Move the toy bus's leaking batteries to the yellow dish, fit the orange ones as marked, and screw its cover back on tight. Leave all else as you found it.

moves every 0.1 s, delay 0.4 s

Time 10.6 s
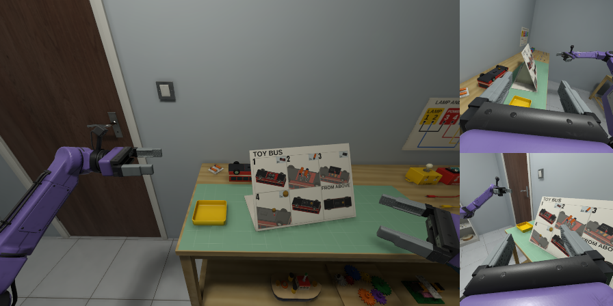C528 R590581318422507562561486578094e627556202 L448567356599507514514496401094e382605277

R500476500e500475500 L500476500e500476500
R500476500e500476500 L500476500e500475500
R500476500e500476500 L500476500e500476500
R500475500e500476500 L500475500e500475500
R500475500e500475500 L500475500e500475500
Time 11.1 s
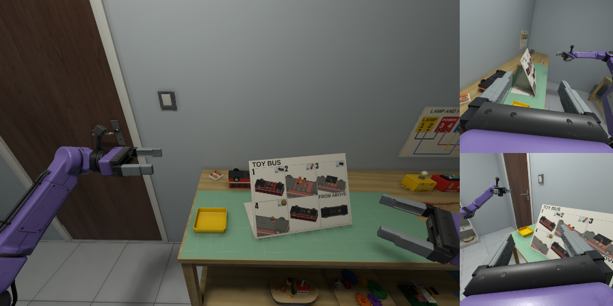C528 R590581318422507562561486578094e627556202 L448567356599507514514496401094e382605277

R500475500e500475500 L500475500e500475500
R500476500e500476500 L500476500e500476500
R500476500e500476500 L500476500e500477500
R500477500e500476500 L500476500e500477500
R500477500e500476500 L500476500e500476500
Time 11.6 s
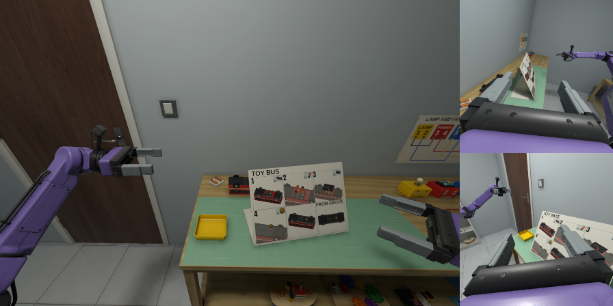C528 R590581318422507562561486578094e627558202 L448567356599507514514496401094e382606277

R500477500e500476500 L500477500e500476499
R500478500e501477500 L500478499e500477499
R500482500e501478501 L500482499e500479497
R500488500e501484501 L500488500e500485498
hold
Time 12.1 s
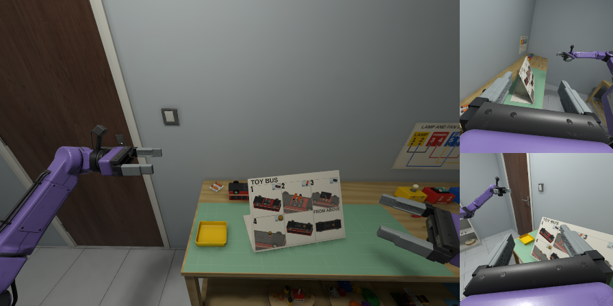C528 R590581318422507562561486578094e627556202 L448567356599507514514496401094e382605277

R500498500
hold
hold
hold
hold
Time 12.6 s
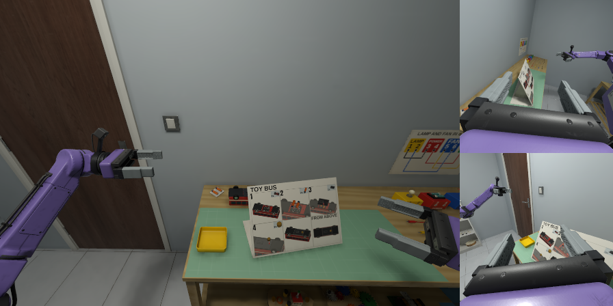C528 R590583318422507562561486578094e627558203 L448569356599507514514496401094e382607277

L501498500501500499500
L501494500502499498500
L502488501504499496500
L503482502506498494500e499496500
L503476504508497491500e498494499
L503471505510495489500e497494496
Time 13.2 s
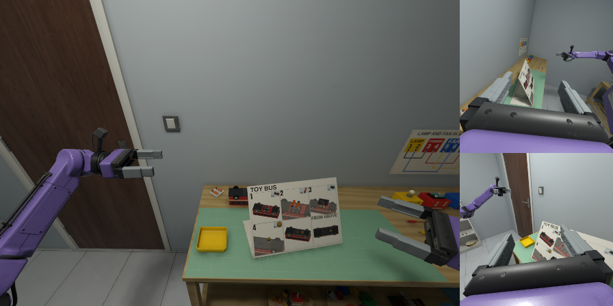C528 R590582318422507562561486578094e627558202 L448568356599506514514497401094e382607277

L502465507512493487500e498495498
L501461508513491485500e498495498
L499458510514489484500e498495498
L497456513515486484500e497493497
L493455516515482484500e497492497
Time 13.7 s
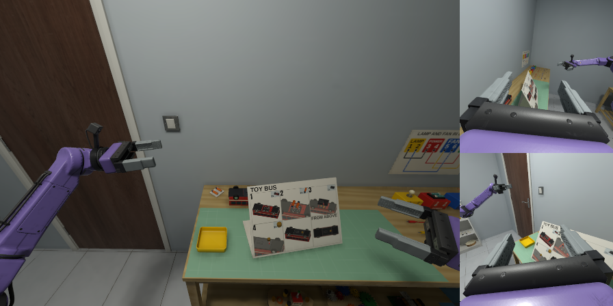C528 R590583318422507562561486578094e627558202 L449558358598491519520508402094e381605276

L490456519513479484500e497491497
L486459522512476485500e497493496
L484464525510473487500e497491497
L481471528507470490500e498491499
L479480531503467493500e498490499
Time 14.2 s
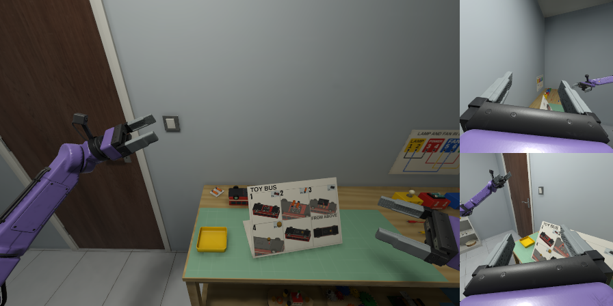C528 R590582318422507562561486578094e627558202 L447536365584460537548521415094e380602275

L478490532498466496500e498489499
L478501532494465500500e498489499
L480513531489466505500e498489499
L482524529485467510500e499490501
L486537526480470514500e499489501
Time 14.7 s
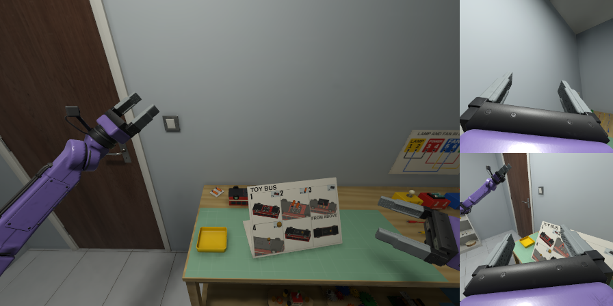C528 R590583318422507562561486578094e627558202 L439526377557448563580520444094e379597275

L490548520476474518500e499488501
L494556513473478522500e500489503
L497563506470482525500
L501568498468487527500
L504571490467492528500
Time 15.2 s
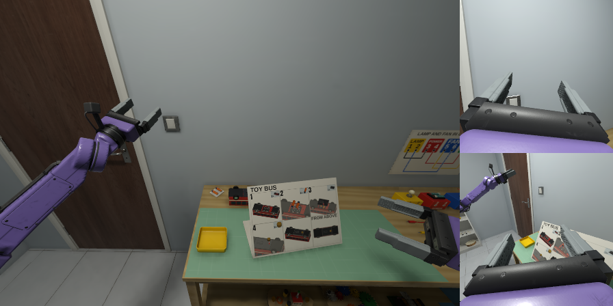C528 R590583318422507562561486578094e627558202 L431540389523477595595528484094e378593275

L506570482466496528500
L507567475466501528500
L508563469466504526500
L508558465467507523500
L508552462469508521500
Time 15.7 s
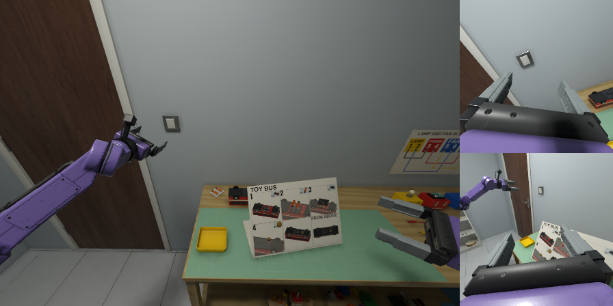C528 R590582318422507562561486578094e627558202 L432570386506530595579557477094e378588276

L507545461472510518500
L507538462474510515500
L506531465477510512500
L505525469480509510500
L504519474484508508500
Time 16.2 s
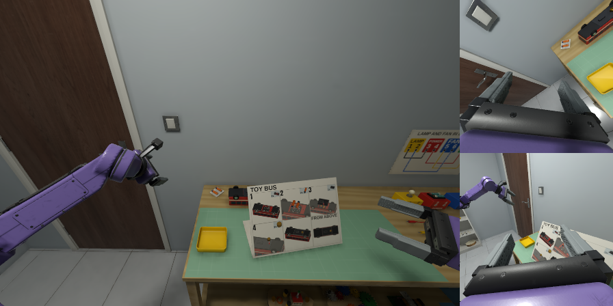C528 R590582318422507562561486578094e627558202 L436594370498570571553561441094e379586278

L503514479488506506500
L502509485492504504500
L501504492495502502500
hold
L500500500
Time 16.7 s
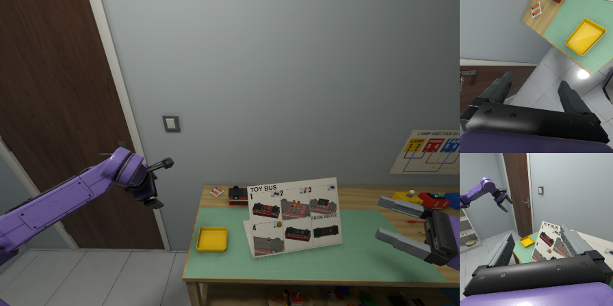C528 R590582318422507562561486578094e627558202 L438604359495585552537550421094e379585279

hold
hold
hold
R500500501499501501500
R500500505497503503500
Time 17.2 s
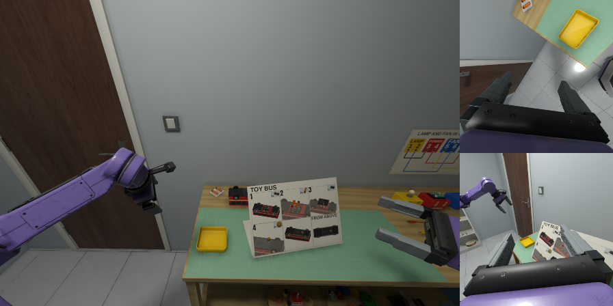C528 R590582318422507562561486578094e627558202 L438605357495587548535547419094e379584280

R501501509495506506500e502505500
R501501513493509510500e503508500
R503503516490512513500e504511499
R504504518487514516500e504511499
R506506520485517518500e505514499
R509509521483519521500e505514498
R512512520481522524500e505516497
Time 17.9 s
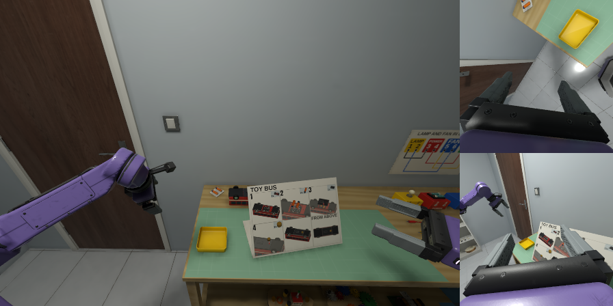C528 R590583321427505568568497574094e628560203 L438605357495587548535547419094e380584280

R516516518478524526500e505518495
R518521514476526528500e505519493
R521526510475527529500
R523531504475529530500
R524535496474530531500e503519491
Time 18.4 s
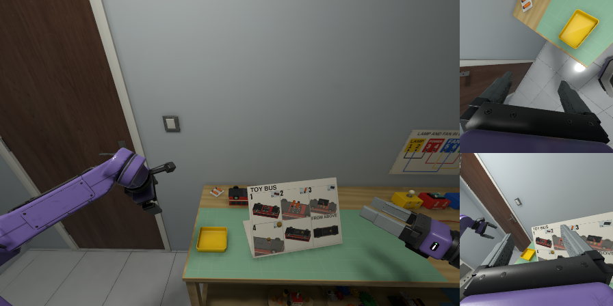C528 R594587331449505586580541544094e630567202 L438605357495587548535547419094e379584280

R524539488473531531500e503520488
R523541480473532530500e502516488
R521543472473533529500e501515489
R518543465474533527500e500513489
R515541459475533526500e500513488
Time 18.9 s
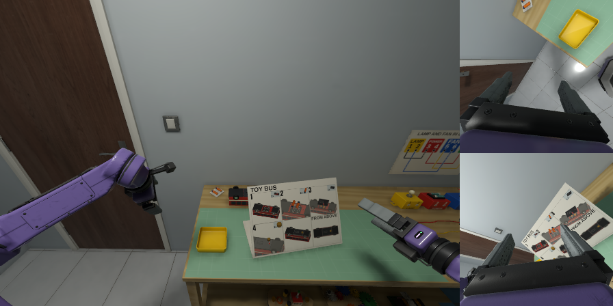C528 R604601332483526595557581488094e631575198 L438605357495588548535547419094e379584280

R512539454475532524500e500512487
R509536450476532522500e499509489
R506532448477531519500e500509489
R503527448479529516500
R500523449480527514500
